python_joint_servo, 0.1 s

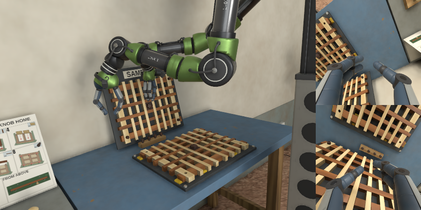R joints -39 40 46 -39 -98 -75, 585 100 242, 0 0 -100, -39 92 0, 20, tips 0 -19 145, 12 18 146, -12 18 146. L joints 21 1 109 -18 -74 -154, 483 411 268, 0 0 -100, 67 74 0, 21, tips 0 20 145, 12 -19 147, -12 -19 146. Torso joints 824. Base. Camera -251 863 494, 70 -67 -25, -70 -70 -8
right.servo_j([-0.681, 0.705, 0.806, -0.673, -1.703, -1.310])
right.gripper.move(0.020)
right.move_thumb(0.000, -0.019, 0.145)
right.move_index(0.012, 0.018, 0.146)
right.move_middle(-0.012, 0.018, 0.146)
left.servo_j([0.370, 0.014, 1.904, -0.306, -1.284, -2.681])
left.gripper.move(0.021)
left.move_thumb(0.000, 0.020, 0.145)
left.move_index(0.012, -0.019, 0.147)
left.move_middle(-0.012, -0.019, 0.146)
torso.move(0.824)
base.move(0.000, 0.000, 0.000)

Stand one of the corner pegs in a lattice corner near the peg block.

right.servo_j([-0.681, 0.704, 0.804, -0.673, -1.701, -1.309])
right.gripper.move(0.021)
right.move_index(0.012, 0.019, 0.146)
right.move_middle(-0.012, 0.019, 0.146)
left.servo_j([0.368, 0.015, 1.899, -0.307, -1.280, -2.678])
left.move_index(0.012, -0.018, 0.147)
left.move_middle(-0.012, -0.018, 0.146)
